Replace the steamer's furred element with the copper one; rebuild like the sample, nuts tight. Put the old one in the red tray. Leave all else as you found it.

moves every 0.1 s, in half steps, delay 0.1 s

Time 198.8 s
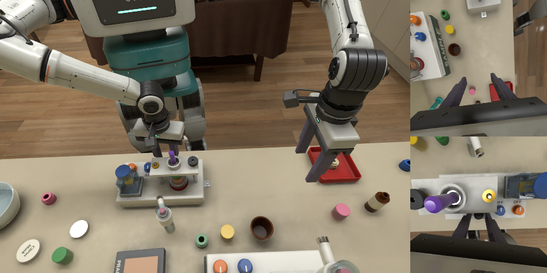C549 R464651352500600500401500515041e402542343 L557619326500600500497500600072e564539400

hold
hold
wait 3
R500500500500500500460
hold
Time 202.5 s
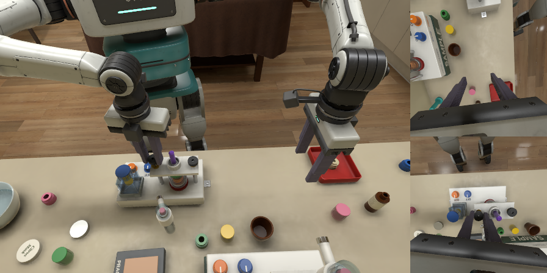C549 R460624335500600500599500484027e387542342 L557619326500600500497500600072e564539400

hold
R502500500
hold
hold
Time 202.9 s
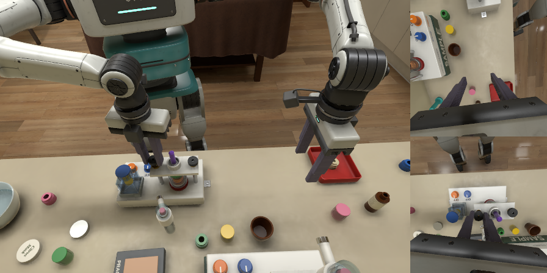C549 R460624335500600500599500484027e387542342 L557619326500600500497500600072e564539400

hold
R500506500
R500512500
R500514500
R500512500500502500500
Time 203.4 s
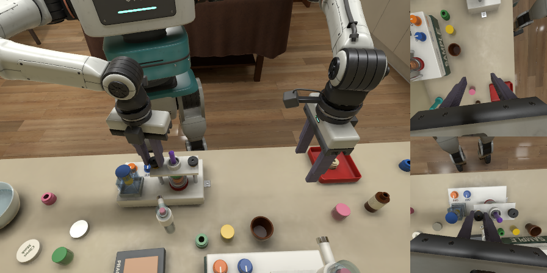C549 R460626335500600500599500484027e387543342 L557619326500600500497500600072e564539400

R498510500500516500500
R500506498500534500500
R500504498500566500500e502492500
R500504498500596500500
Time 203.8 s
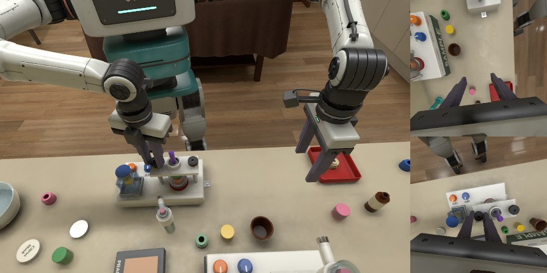C549 R460627335500600500594500466027e387543341 L557619326500600500497500600072e564539400

R500504498500610500500
R500504498500612500500
R500504498500610500500
R500504498500610500500e502488502
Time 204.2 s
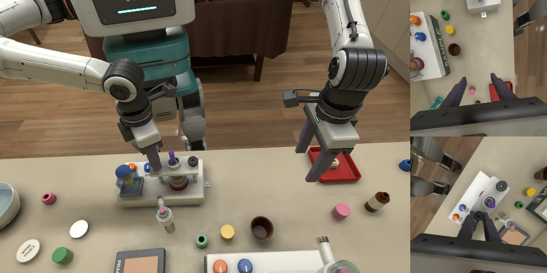C549 R460627335500600500540500408027e388541342 L557619326500600500497500600072e564539400

R500504498500612500500
R500504498500612500500
R500504498500612500500
R500504498500612500500
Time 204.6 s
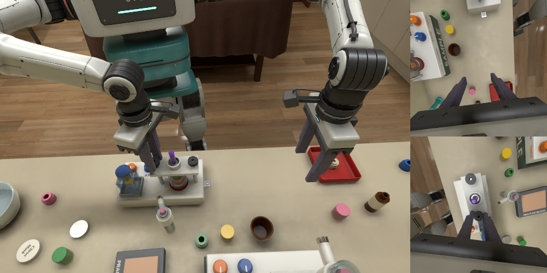C549 R460627335500600500459500409027e389539342 L557619326500600500497500600072e564539400

R500504498500612500500e504486502
R500504498500612500500
R500504498498612500500
R500504498498612500500
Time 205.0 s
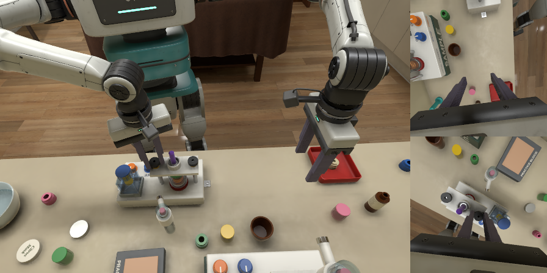C549 R460627335500600500405500469027e389537343 L557619326500600500497500600072e564539400

R500504498500610500500
R500504498500610500500e508484504
R500504498500612500500
R500504498500612500500
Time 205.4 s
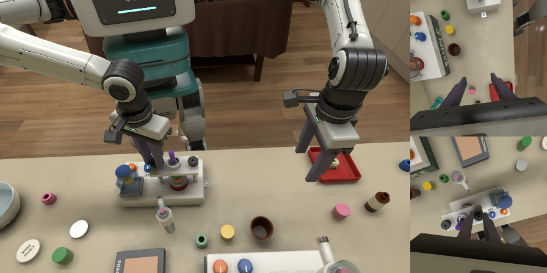C549 R460627335500600500413500549027e390534343 L557619326500600500497500600072e564539400

R500504498500612500500
R500504498500604500500
R500504498500566500500
hold
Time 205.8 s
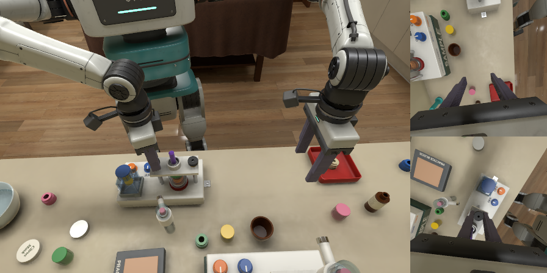C549 R460627335500600500472500596027e392531344 L557619326500600500497500600072e564539400

hold
hold
R500504498500500500511
R500502498
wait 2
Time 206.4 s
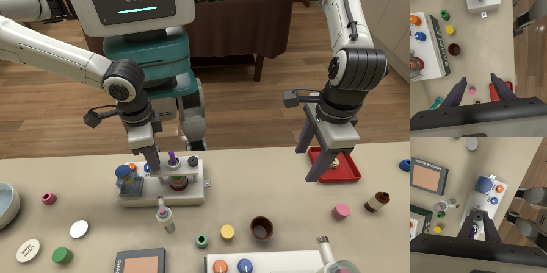C549 R460627335500600500476500597030e392530344 L557619326500600500497500600072e564539400

hold
hold
R500500502500482500500
R500500500500448500500
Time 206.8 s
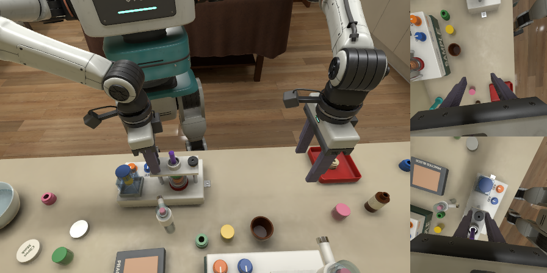C549 R460627335500600500474500597038e392530344 L557619326500600500497500600072e564539400

R500498500500418500500
R500498500500400500500
R500500500500392500500e496510496
R498500500500390500500
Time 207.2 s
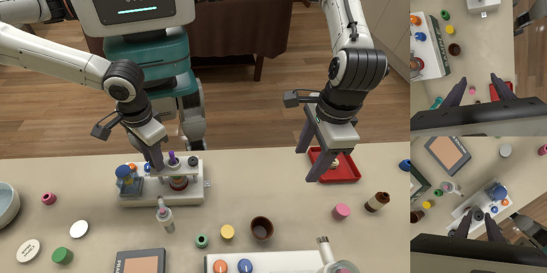C549 R460627335500600500421500562038e391533343 L557619326500600500497500600072e564539400

R500500500500390500500
R500500500500390500500
R500500498500390500500
R500500500500390498500
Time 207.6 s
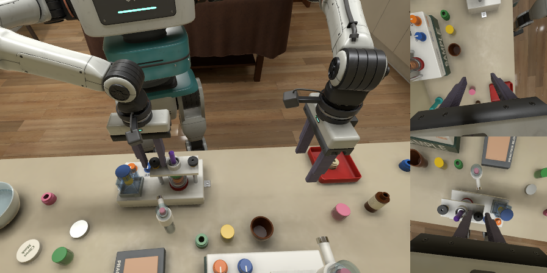C549 R460627335500600500401500483038e390536343 L557619326500600500497500600072e564539400

R500502500500390500500e496508498
R500500500500390500500
R500500500500390500500
R500500500500390500500
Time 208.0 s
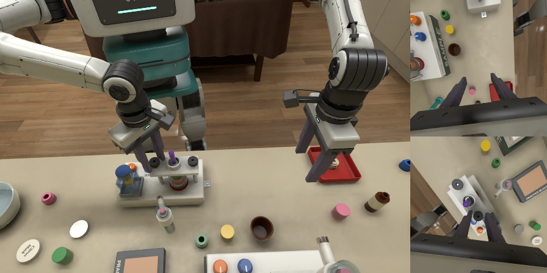C549 R460627335500600500446500416038e389538342 L557619326500600500497500600072e564539400

R500500500500390500500
R500500500500390500500e496504500
R500500500500390500500
R500500500500390500500
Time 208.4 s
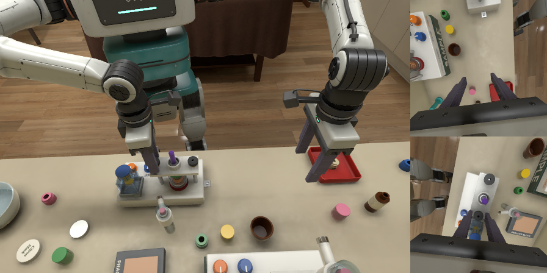C549 R460627335500600500526500404038e388541342 L557619326500600500497500600072e564539400

R500500500500390500500
R500500500500390500500
R500500500500390500500
R500500500500390500500e500502498
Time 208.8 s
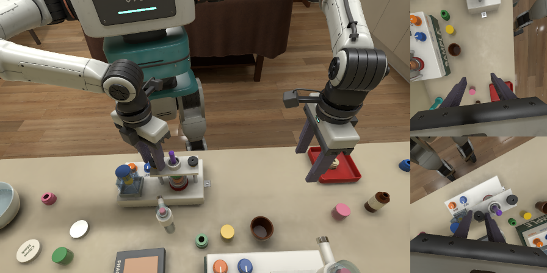C549 R460627335500600500589500455038e387543342 L557619326500600500497500600072e564539400

R500502500500390500500
R500500500500390500500
R500500500500390502500
R500500500500390502500
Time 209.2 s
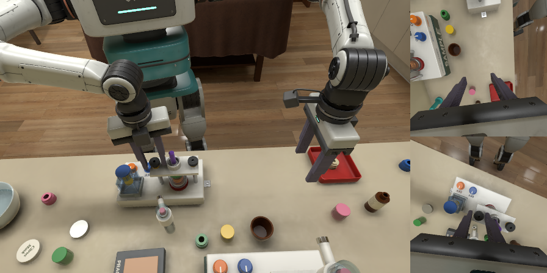C549 R460627335500600500593500536038e387544341 L557619326500600500497500600072e564539400

R502500500500390500500
R500500500500390500500e498500500
R498500500500416500500
R500500500500460500500
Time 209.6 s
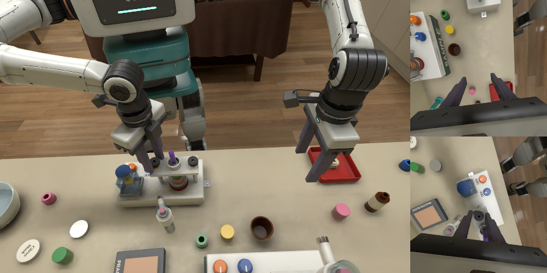C549 R460627335500600500539500592038e387545341 L557619326500600500497500600072e564539400

R500500500500490500500
hold
hold
R500500500500500500483
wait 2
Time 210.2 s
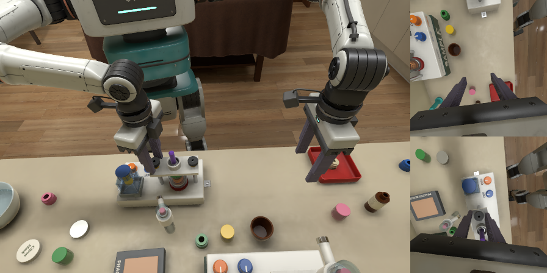C549 R460627335500600500529500596038e387545341 L557619326500600500497500600072e564539400

hold
hold
hold
R500500498500522500500
R500500498500558500490
